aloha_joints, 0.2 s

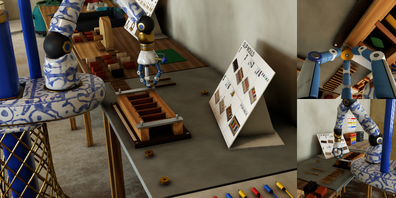R joints -48 33 -56 127 42 42 130, 420 4 951, 0 -1 -100, -98 -21 0, 27, tips 0 -22 146, 20 10 146, -18 10 146. Torso joints 595. Base. Camera 173 -1885 1638, 12 92 -37, 99 -15 -7
[-0.840, 0.580, -0.978, 2.208, 0.741, 0.726, 2.275, 0.19, 0.000, -0.022, 0.146, 0.020, 0.010, 0.146, -0.018, 0.010, 0.146, 0.595, 0.000, 0.000, 0.000]

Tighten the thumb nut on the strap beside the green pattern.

[-0.771, 0.539, -0.891, 2.202, 0.658, 0.696, 1.935, 0.25, 0.000, -0.028, 0.146, 0.024, 0.013, 0.146, -0.024, 0.013, 0.146, 0.595, 0.000, 0.000, 0.000]
